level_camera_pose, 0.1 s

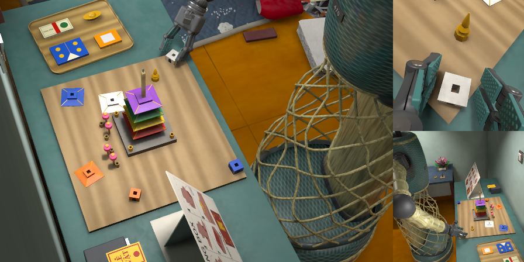R 21 1426 1253, -42 73 -54, -79 0 62, 56. Camera 1478, 6 83 55, 100 -7 0
R505857563458573446421500562056

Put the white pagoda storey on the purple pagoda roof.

R505857563458573447421500562056
